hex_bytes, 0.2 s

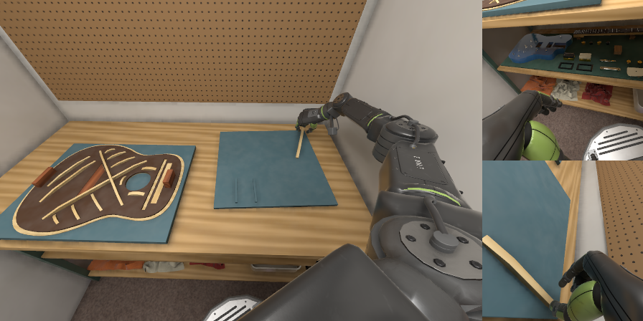R 291 504 688, 13 91 39, -95 0 33, 12, tips 15 27 125, 15 66 125, 6 43 74, -10 40 66, -21 39 59. L -254 663 -76, 37 92 11, 59 -14 -80, 96, tips 15 12 123, 21 -106 124, 4 -106 125, -13 -107 122, -28 -104 102. Base. Head -29 46. Camera 1436, 0 72 70, 100 0 0

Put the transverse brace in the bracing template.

8667FC8308257EB81FE0B800800800800800800800800800800800800800800800800800800800800800000800800800800800800800800800800800800800800800800800800800800
